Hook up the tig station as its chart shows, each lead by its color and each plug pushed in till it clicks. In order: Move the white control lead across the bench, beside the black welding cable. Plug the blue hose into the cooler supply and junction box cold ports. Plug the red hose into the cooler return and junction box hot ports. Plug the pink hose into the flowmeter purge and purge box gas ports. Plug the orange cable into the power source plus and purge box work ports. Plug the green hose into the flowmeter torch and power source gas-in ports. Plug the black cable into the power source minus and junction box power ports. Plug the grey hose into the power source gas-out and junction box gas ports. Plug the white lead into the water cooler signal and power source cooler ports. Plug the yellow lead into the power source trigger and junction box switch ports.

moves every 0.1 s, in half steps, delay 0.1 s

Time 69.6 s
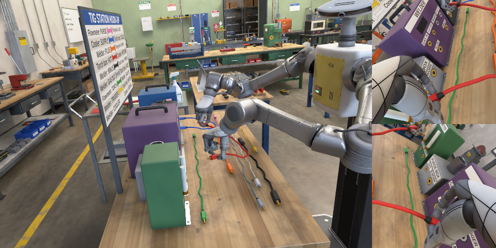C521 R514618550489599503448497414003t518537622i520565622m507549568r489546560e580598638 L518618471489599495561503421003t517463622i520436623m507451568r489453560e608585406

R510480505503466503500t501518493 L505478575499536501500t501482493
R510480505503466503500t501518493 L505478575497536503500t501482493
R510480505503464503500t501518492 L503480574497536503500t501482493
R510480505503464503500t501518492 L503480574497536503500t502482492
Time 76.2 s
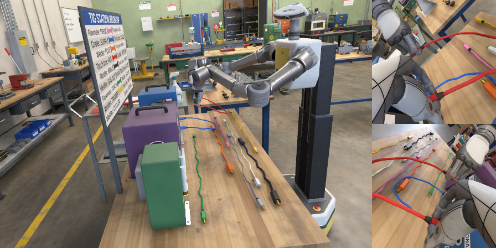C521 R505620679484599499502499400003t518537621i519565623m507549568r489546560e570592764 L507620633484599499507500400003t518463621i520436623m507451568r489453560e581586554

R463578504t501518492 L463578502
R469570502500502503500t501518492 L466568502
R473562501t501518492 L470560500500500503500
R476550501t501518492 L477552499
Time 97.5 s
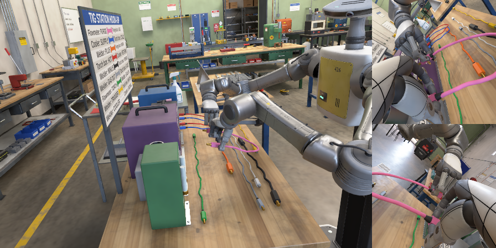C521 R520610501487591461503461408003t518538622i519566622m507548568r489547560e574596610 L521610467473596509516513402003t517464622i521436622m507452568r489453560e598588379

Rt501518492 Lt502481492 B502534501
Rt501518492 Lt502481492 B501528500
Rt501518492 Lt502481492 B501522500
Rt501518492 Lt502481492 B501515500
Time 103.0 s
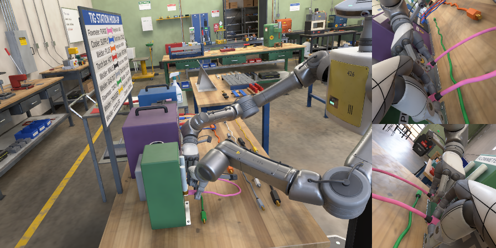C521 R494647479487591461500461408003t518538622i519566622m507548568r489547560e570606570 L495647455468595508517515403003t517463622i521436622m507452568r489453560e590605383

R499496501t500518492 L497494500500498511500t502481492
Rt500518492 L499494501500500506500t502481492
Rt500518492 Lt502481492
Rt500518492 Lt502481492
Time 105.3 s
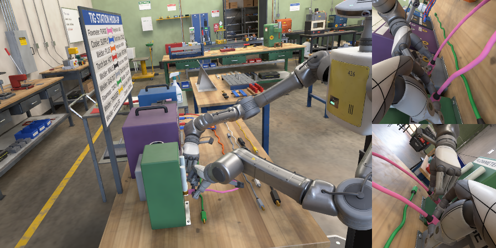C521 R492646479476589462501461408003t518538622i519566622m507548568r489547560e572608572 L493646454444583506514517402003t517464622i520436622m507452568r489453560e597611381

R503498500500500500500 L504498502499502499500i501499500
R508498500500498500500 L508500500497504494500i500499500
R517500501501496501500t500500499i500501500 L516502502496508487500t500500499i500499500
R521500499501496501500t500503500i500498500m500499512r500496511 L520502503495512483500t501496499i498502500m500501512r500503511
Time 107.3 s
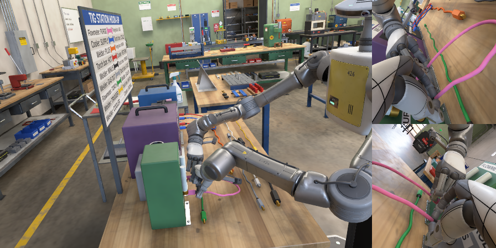C521 R496647478476589462504462408000t518542621i520561622m507549568r489546560e573609575 L498647455459591508505510401000t518460623i520441622m507452568r489453560e591604380

R490498501t502520491i503482490m500500499r500501499 L487494501t504471484
R484498501499500501500t502523489i503480488 L482496501t504471484m500500499
R479500501t503525488i504478486 L479496501t504471485
R476500501t503527487i504476485 L476496501t504471485
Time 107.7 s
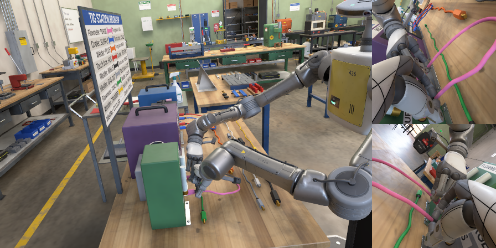C521 R495647478476589462504461408000t518542621i520561622m507548567r489547560e572609573 L497647455459591508505510401000t518460622i520441622m507452567r489453560e590603382

R474498502t503526487 L475496499t504471485
R474496502t503526487 L479496501t504471485
R477494502t503526487 L482494501t504471485
R484496501t503526487 L482492501t504471485
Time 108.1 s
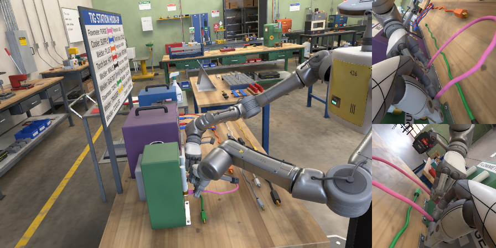C521 R494647478476589462504461408000t518541621i520561622m507548567r489547560e571608572 L496646455460591508505510401000t518460622i520441622m507452567r489453560e589603383

Rt503527487 Lt504471485
Rt503527487 Lt504471485
Rt503527487 Lt504471485
Rt503527487 Lt504471485
Rt503527487 Lt504471485
Rt503526488i504478486m500500501r500499501 Lt503472485i504523485m500500501
Rt501516493i502486492m500499504r500498503 L482492501t502482491i502514491m500501504r500501503
R487496501t499499499i499501499m500499506r500497507 L484494501t499499498i499498499m500502508r500503507
R490496501t498488501i498512501m500498509r500499506 L490494501t498511500i498487502m500500507r500501507
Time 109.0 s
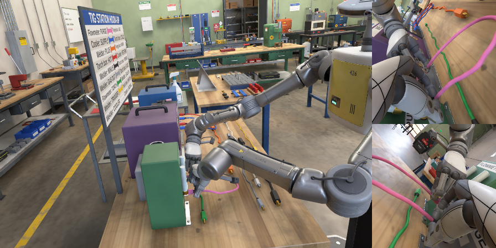C521 R494647478476589462504461408000t518541621i521561622m507548570r489545562e571608572 L495646455460591508505510401000t518460622i521441622m507452570r489454562e589603383

R496496501t497486502i497513502m500499508r500499506 L499494501t498512500i497485503m500500507r500501506
R501492504t497485503i497511502m499500506r500499506 L506492500t498513501i497488502m500500506r500501505
R507490507t498487503i499503501r500499504 L513490499500500500500t498511501i498496500
R521482508501498499500t500498500 L523484501t499503501i499500500
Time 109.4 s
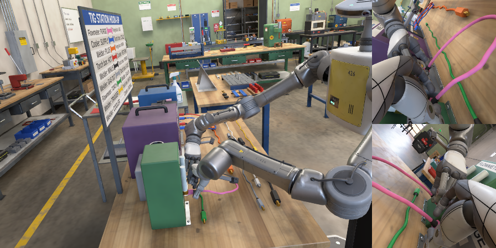C521 R493646478476589462504461408018t516526622i517575624m507547579r489543571e572608574 L495646455459591508505511401017t516473622i517425624m507453580r489457571e590603381

R529472511t500503500i500499500 L530472500t500498500
R532462517500502500500i500499500 L534460495499496499500i500501500
R532454522501506499500t500502500 L534454493500492497500
R532448525503512497500 L531448490501488499500
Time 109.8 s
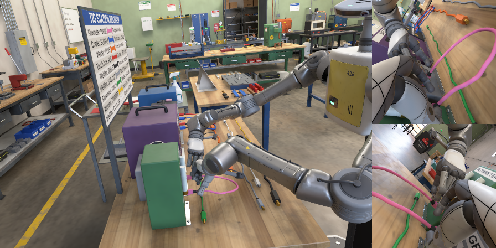C521 R499640481476590463503462407017t516528623i517574624m506547580r489543571e574607582 L501639454459591506507510401017t516473622i517426624m507453580r489457572e593601376

R530444526502518496500 L530444485503482497500
R529442528503524494500 L530442480502474496500
R529440528504528493500 L529444475502468496500
R526440528506528495500 L526444475503466494500
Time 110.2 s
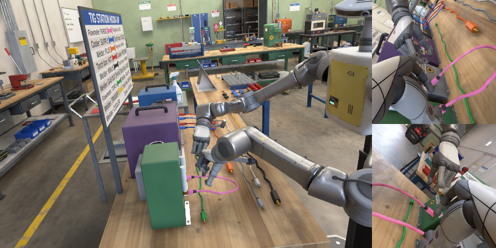C521 R505628487474591469487465407016t516528623i517574624m506547580r489543571e577605591 L507627449461592501523511403016t516472622i517426624m507453580r489457572e598599369

R523442528506528495500 L525444477503468494500
R520448525504526493500 L521450478502472496500
R518458522506522495500 L519460482500476497500
R514470515504516496500 L514470489500482497500
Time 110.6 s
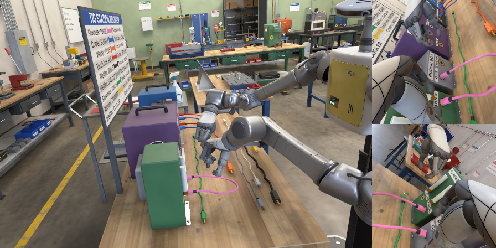C521 R509617493473594478467469411016t516528623i517574624m506547580r489543571e579604595 L512617444464593494545512412016t516472622i517426624m507453580r489457572e601597366

R511480509503510497500 L510480493500488497500
R505488506
hold
hold
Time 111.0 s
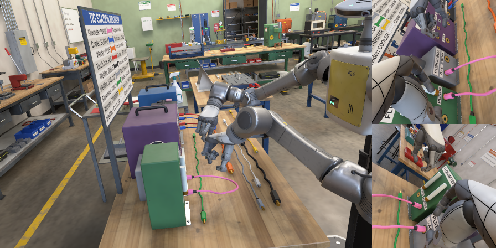C521 R511613495473594482461472412016t516528623i517574624m506547580r489543571e578603595 L514613442466594492552512415016t516472622i517426624m507453580r489457572e601596365

L503498500
R503498500 Lt500501501i500499502m500500501
Lt498507507i499489508m499499513
Lt495521512i501476511m498485536
Lt494529510i506470508m498453549
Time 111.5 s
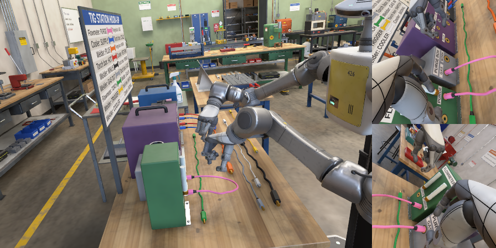C521 R511613495473594482461472412016t516528623i517574624m506547580r489543571e578603595 L514613442466594492552511415026t515477627i517417631m506453590r489457572e601596365

Lt495528503i506477502m499443536
Li506491500m502456515
Li504496499m502477502
hold
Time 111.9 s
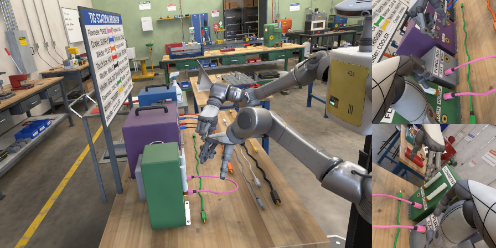C521 R511613495473594482461472412016t516528623i517574624m506547580r489543571e578603595 L514613442466594492552511415098t509508634i523390635m505397635r489457572e601596365

hold
Rt500499501i500502502m500500502 Lt500501500
Rt498493507i499511509m500501514
Rt495479512i503524512m499518539
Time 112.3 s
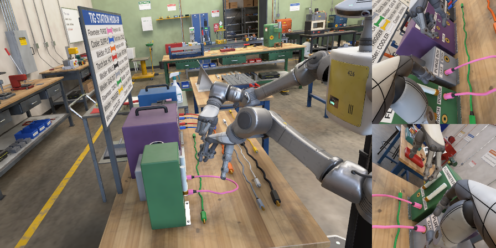C521 R511613495473594482461472412021t515525625i517579628m506546585r489543571e578603595 L514613442466594492552511415104t509510633i525391636m506388635r489457572e601596365

Rt494470509i504528508m498543549
Rt495472502i505522501m499554535
Ri506511498m502545513
Ri505506499m502526502
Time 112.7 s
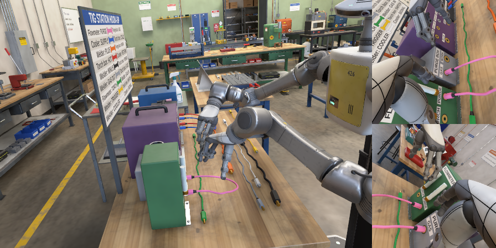C521 R511613495473594482461472412091t509494634i522608636m505595635r489543571e578603595 L514613442466594492552511415104t509510633i525391636m506388635r489457572e601596365

hold
Rt500499500
Rt500502501i500497501m501500500 Lt500499500i500497499m501501500
R504498507500504500500t501506501i500494501m500496500 L504498504500496500500t501496501i500501500m501504500
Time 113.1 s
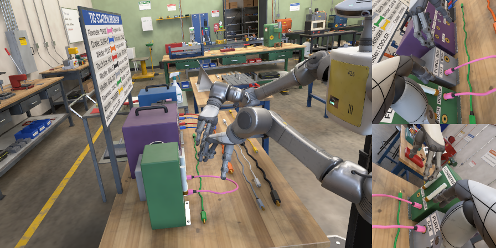C521 R511613495473594482461472412104t509491633i526612635m507613636r489543571e578603595 L514613442466594492552511415104t509510633i525391636m507388635r489457572e601596365

R505498517501508499500t501509501i500491501m500492500 L507498507500492500500t501493501i500504500m500507500
R509498533503514497500t502510500i500490500m500490500 L511498512501486499500t502490501i500506499m500509500
R511498550504520496500t502509500i500490500m500490500 L515496516502478496500i501503498m500510500
R515498563506526495500t501509500i500491500m500490500 L519496520502470496500i501503498m500511500
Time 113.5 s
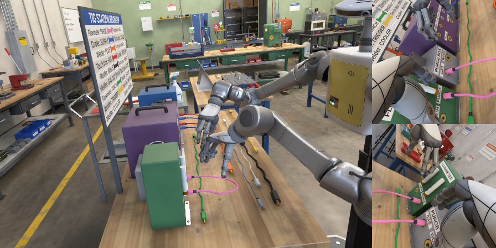C521 R512613500473595485454474415083t511502634i526600636m507603635r489543571e580603597 L515613444468594490559512420086t510500636i525399637m507397635r489457572e600597367

R516498573507530493500t501509500i500491500m500489500 L520496525502466496500t501496499i500504499m500511500
R516498578507532493500t502510500i500491500m500489500 L522496526500462494500t501493500i500507500m500511500
R516496581507534493500t501509500i500491500m500489500 L522496526500462494500t502491500i500509500m500510500
R516498581507534493500t501509500i500490500m500490500 L522498526502462496500t502491500i500510500m500510500
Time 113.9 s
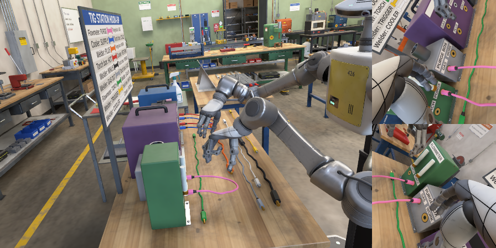C521 R515613519476597496432480429056t513515634i526587636m507587636r489543571e587603607 L520613449476596483580509441066t512492634i526407636m507413635r489457572e596603375

R516498578509534492500t501509500i500495500m500495500 L520496525502462496500t501491500i500511500m500505500
R516496578509534492500t500502500i500495500m500495500 L523496525500462494500t502491500i500511500m500505500
R516498578509534492500t500503500m500496500 L523496525502462493500t502490500i500505500m500504500
R517498580509534492500t500505499i500494499m500496499 L522496523500464494500t501497500i500505500
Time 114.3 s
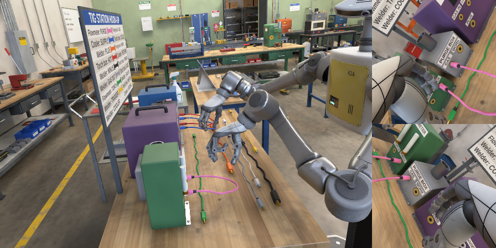C521 R519613536482598507416488448042t514521634i526579636m507579636r489543571e593602615 L525613454486597480594507467044t513480634i526420636m507421635r489457572e590606385

R516498581509534492500t500500499i500499500m500499500 L522496523500464494500t501497500e466496546
R514496580509534492500t500501500 L522498523502462493500t500496499i500503499m500503499r500500499e464476534
R515496577509534492500i500501500 L521496522500462494500t500500499i500501500m499500500r500499500e461466528
R515498571507532493500 L519496520500466494500t500499500i500499500m500499500r500499500e459442511
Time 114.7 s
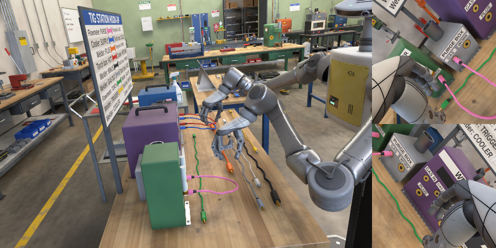C521 R522613554490598515405495471038t514524634i526578636m507578635r489543571e598598621 L530613459496598479600503494037t514476634i526423635m507424635r489456571e583603393

R512498563507528493500 L516496518502470496500r500500501e458412493
R510496546507520496500 L514496512502478496500r500501500e466414490
R509498530506514497500 L510498505502484496500e477440496
R507498516503508497500 L507498502e489468497
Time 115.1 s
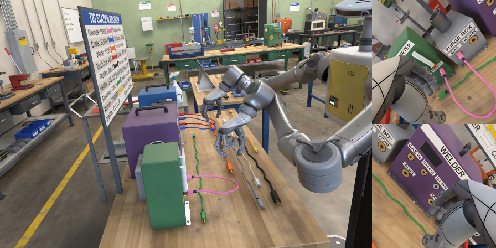C521 R525613565496598520401499486037t514524634i526577636m507578636r489543571e601596625 L533612462502598479599500512038t514476634i526422635m507422635r489457571e575587392

hold
hold
L503498497
R501498499
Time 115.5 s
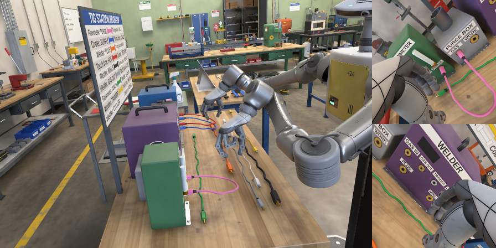C521 R525613566498598520401500487037t514524634i526577636m507578636r489543571e601596625 L533612462503598479599500513038t514476634i526422635m507422635r489457571e575586392

hold
hold
R502498496 L502498496
hold
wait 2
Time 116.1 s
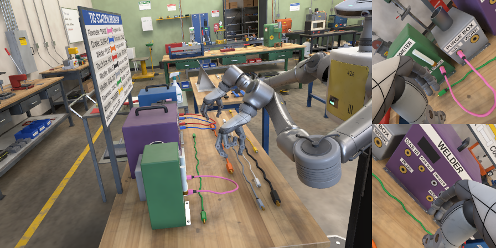C521 R525613566498598520401500487037t514524634i526577636m507578636r489543571e601596624 L533612462503598479599500512038t514476634i526422635m507422635r489457571e575586391

B500498500
B498490500
L503498500500498500500 B496477500
B494464499
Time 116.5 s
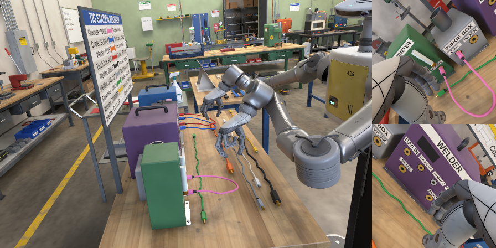C521 R525612567498598521401500487037t514524634i526577636m507578636r489543571e601596626 L533613463503598480599500513038t514476634i526422635m507422635r489457571e575586393

B493454499
B491447498
B491444498
B491446499
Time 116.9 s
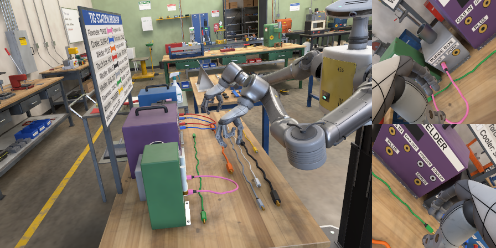C521 R528613594498598520401500488037t514524634i526577636m507578636r489543571e605596652 L536612490503598479599500513038t514476634i526422635m507422635r489457571e578586419

B492452499
B494463499
B496476499
B498489500
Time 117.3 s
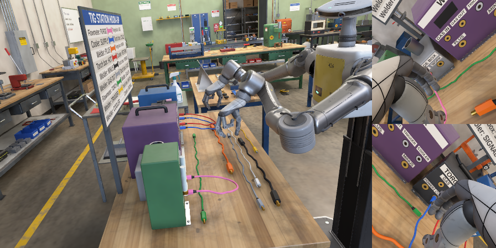C521 R530613610498598520401500488037t514524634i526577636m507578636r489543571e606596666 L537612506503598479599500513038t514476634i526422635m507422635r489457571e579586433

hold
hold
hold
hold
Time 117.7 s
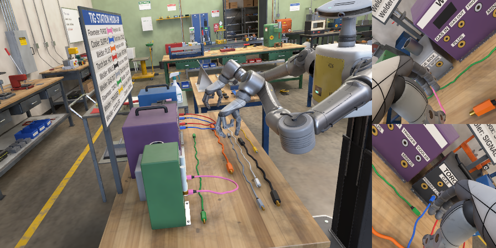C521 R530612610498598521401500488037t514524634i526577636m507578636r489543571e606596669 L537612506503598480599500513038t514476634i526422635m507422635r489457571e579586436

hold
hold
hold
hold
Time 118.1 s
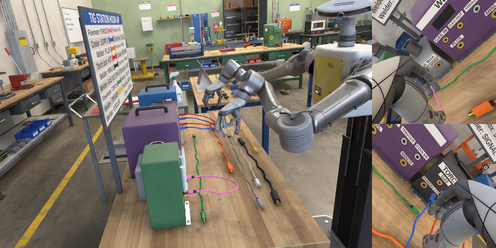C521 R530613611498598520401500488037t514524634i526577636m507578636r489543571e607596669 L538612507503598479599500513038t514476634i526422635m507422635r489457571e579586437

L503512497e500490494
R503498500 L503530500e499480490
R503498503 L501552501e500480486
R503496503 L501570501e500482489
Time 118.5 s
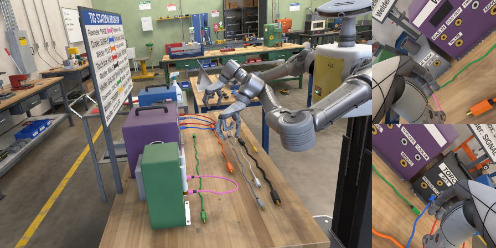C521 R530613611498598520401500488037t514524634i526577636m507578636r489543571e607596669 L537619507503598479599500513038t514476634i526422635m507422635r489457571e579583435

R503496503 L503578500501502501500e503494492
R504496502 L503576500e507516496
L503560500e508526500
R503496500 L503540500
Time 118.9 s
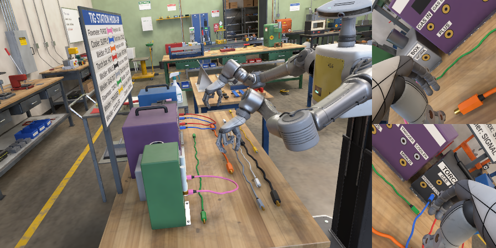C521 R530612612498598520401500488037t514524634i526577636m507578636r489543571e607596670 L537634508502598479599500512038t514476634i526422635m507422635r489457571e580583434

L503518500
hold
hold
hold
L501514507500504500500t500499500i500501500m500501500
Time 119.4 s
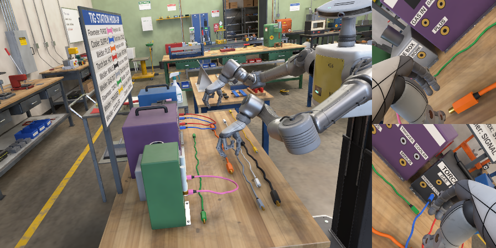C521 R530612612498598520401500488037t514524634i526577636m507578636r489543571e608595670 L537637508502598479599500512038t514476634i526422635m507422635r489457571e581586434

L501532518500508500500t500495500i500502500m500502500
L499550531501512501500t500499500i500501500m500501500
L499562537501514501500t500501500
L499558528500512500500e499526523
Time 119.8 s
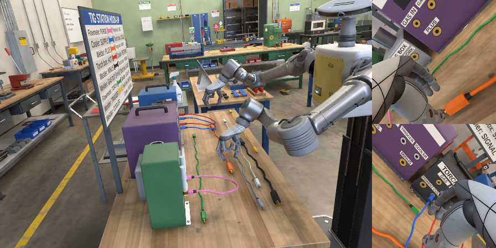C521 R530612612498598520401500488037t514524634i526577636m507578636r489543571e608595670 L537644512501598479600500507034t515473634i526423635m507423635r489457571e581590437

L501548516e501518513
L503536506503502500500
L503526500t500499500i500501500m500501500
L501514499t501495500i500505500m500505500
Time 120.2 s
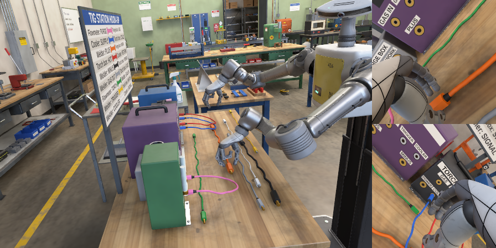C521 R530612612498598520401500488037t514524634i526577636m507578636r489543571e608595670 L537656517501598479600499501036t514476634i526423635m507423635r489457571e581596440

L501506499
Lt501496500i500505500m500505500
Lt501496500i500505500m500505500
L503500497t500501500i500505500m500505500
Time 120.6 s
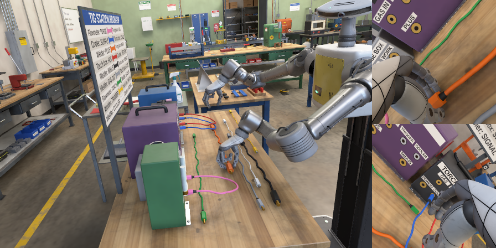C521 R530612612498598520401500488037t514524634i526577636m507578636r489543571e608595670 L537657517501598480600500501027t515471634i526428635m507428635r489457571e582596440

Lt500496499i500502499m500502499
Lt501484496i499506498m500506497r500499498
L503498497t503473492i498510497m499510496r500500497
L501488499t503472490i498512496m499512495r500500497
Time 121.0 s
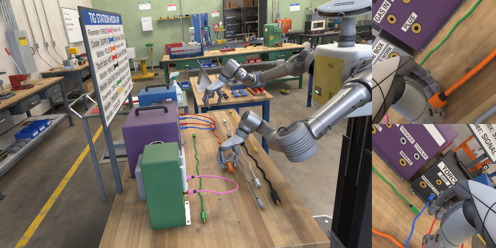C521 R530612612498598520401500488037t514524634i526577636m507578636r489543571e608595670 L537657517500598480600500501023t515470634i526431635m507430635r489456570e582596440

L501480499t503472490i498514496m499514495r500500497
L501474499t503473490r500500497
L501476499t502473490r500500497
L501484499t502473490r500499497
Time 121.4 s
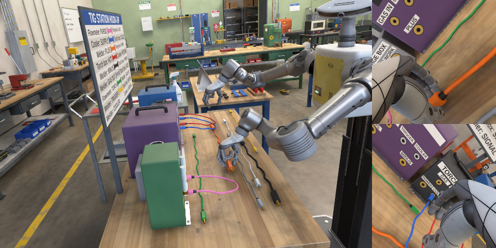C521 R530612612498598520401500488037t514524634i526577636m507578636r489543571e608595670 L537654517501598480600500501021t515469634i526431635m507431635r489456566e581595440

L503492497t502473490r500499497
Lt502473490r500499497
Lt502473490
Lt502473490r500499498
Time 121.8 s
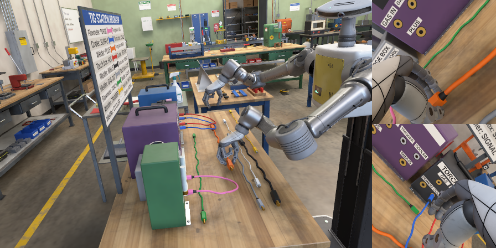C521 R530612612498598520401500488037t514524634i526577636m507578636r489543571e608595670 L537652517500598480600500501021t515469634i526431635m507431635r489455562e581594440

L502498487t502473490
L505498473t502473490r500498499
L506498453t502473490e515488461
L506498437t502473490e522480447
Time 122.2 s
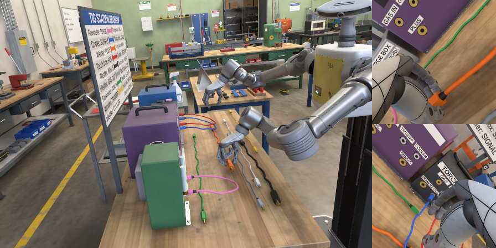C521 R530612612498598520401500488037t514524634i526577636m507578636r489543571e608595670 L537652514501598480600500501021t515469634i526431635m507431635r489454560e582594437

R503498497501500501500 L507498425t502473490
R501500499 L508498424t502473490
R503506500 L507498428t502473490
R503518500 L506498437t502473490
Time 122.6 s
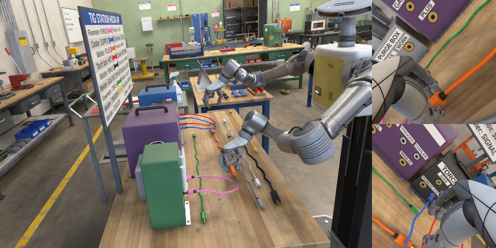C521 R530613612497598521401500488037t514524634i526577636m507578636r489543571e608596670 L538652497500598480600500501021t515469634i526431635m507431635r489453560e590589421

R503544500 L506498456t502473490e519484468
R503568500 L504498475t502473490
R501584501 Lt502473490
R501586501 Lt501473490
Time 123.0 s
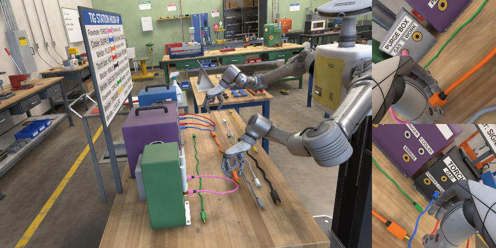C521 R530624612498598521401500488037t514524634i526577636m507578636r489543571e612603669 L538652489500598480600500501021t515469634i526431635m506431635r489453560e594587416

R503568500 Lt501473490
R504542499 Lt501473490
R503520500 Lt501473490
Lt501473490
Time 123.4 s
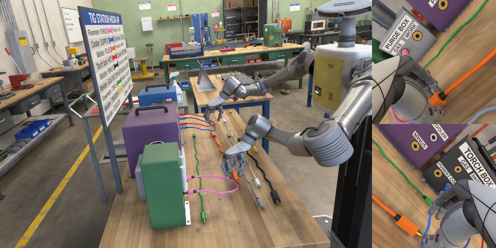C521 R530636612497598521401500488037t514524634i526577636m507578636r489543571e616608668 L538652489500598480600500501021t515469634i526431635m506431635r489453560e594587416

Lt501473490
Lt501473490
Lt501473490
Lt501473490
Lt501473490
R503496500 Lt501473490
Lt501473490
Lt501473490
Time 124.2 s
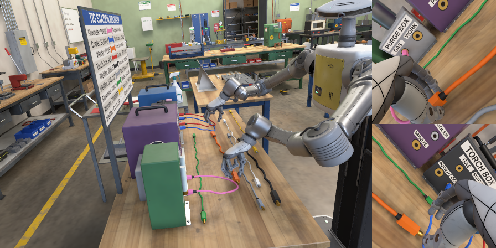C521 R530637612497598521401500488037t514524634i526577636m507578636r489543571e616608668 L538652489500598480600500501021t515469634i526431635m506431635r489453560e593587416

Lt501473490
Lt501473490
R502506496i500499500m500499500 Lt501473490
R499522487 Lt500473490
R496542479500502500500 Lt500473490
R492560471 Lt500473490
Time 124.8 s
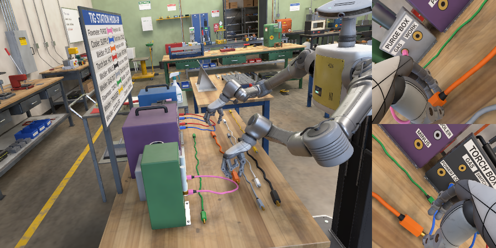C521 R529642610498598521401500489037t514524634i526577636m507577635r489543571e616611666 L538652489500598480600500501021t515469634i526431635m506431635r489453560e593587416

R492564471 Lt500473490
R496554481500500500500e499524479 Lt500473490
R500540492e502514487 Lt500473490
R503528497e503510492 Lt500473490
